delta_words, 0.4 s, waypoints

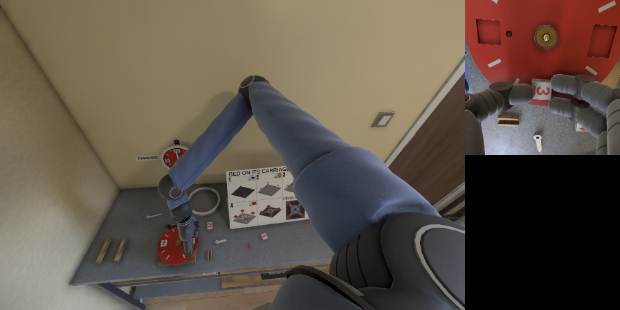R -187 798 352, 0 100 0, -9 0 100, 17, tips 0 -21 159, 15 18 160, -15 18 161. Base. Camera 836, 0 63 77, 100 0 0

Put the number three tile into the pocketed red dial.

R up 2 near 1 tipaway 0 close 14t500522487i500482490m500481489 B500500500
